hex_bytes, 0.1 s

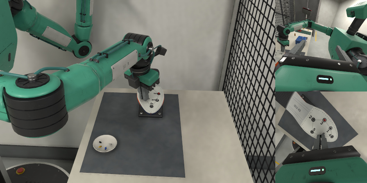R 15 540 762, 10 98 18, 75 5 -66, 4. L -258 231 1037, -17 7 -98, -98 -10 17, 110. Camera 713, -1 56 83, 100 1 0

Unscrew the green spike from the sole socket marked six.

8007FE8008008007FFD4F800802800801800800000
